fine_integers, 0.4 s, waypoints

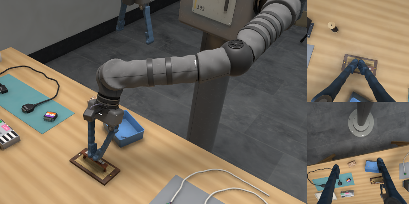R 400 -115 288, 0 0 -100, -5 100 0, 124. L 739 63 72, 36 5 -93, 14 -99 0, 2. Camera 1160 620 798, -61 -51 -60, -67 74 6
39962,-11473,28802,712,-31405,-9,12400,73855,6264,7150,-30582,-2100,-5750,203

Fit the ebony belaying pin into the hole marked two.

39962,-11470,28804,713,-31405,-9,12400,73858,6273,6843,-30586,-2101,-5745,0
